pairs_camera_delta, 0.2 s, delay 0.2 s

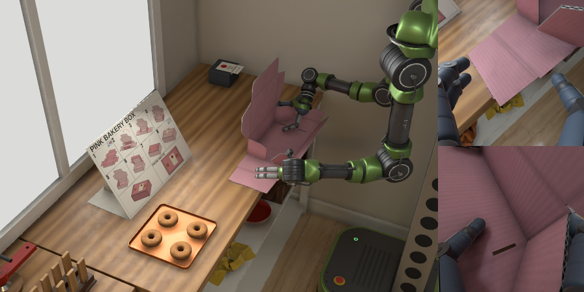R 255 -107 2407, -81 58 -2, -56 -76 33, 73, tips 0 -43 145, 12 48 146, -12 46 147. L 197 104 2087, -49 7 87, 87 8 48, 108, tips 0 64 146, 12 -61 147, -12 -61 147. Base. Camera 1414, 0 -79 -61

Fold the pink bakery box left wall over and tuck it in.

R: position x=-1 y=+8 z=+9 rotation rx=+2.6 ry=+0.5 rz=+0.8 grip=+4 thumb thumb_x=+0 thumb_y=-5 thumb_z=+1 index index_x=+0 index_y=-3 index_z=+0 middle middle_x=+0 middle_y=+0 middle_z=+0 | L: position x=+0 y=+73 z=-17 rotation rx=+17.5 ry=-15.0 rz=+0.9 grip=-14 thumb thumb_x=+0 thumb_y=-9 thumb_z=+1 index index_x=+0 index_y=+7 index_z=+1 middle middle_x=+0 middle_y=+7 middle_z=+1 | base forward=+0 left=+0 turn_left=+0.0
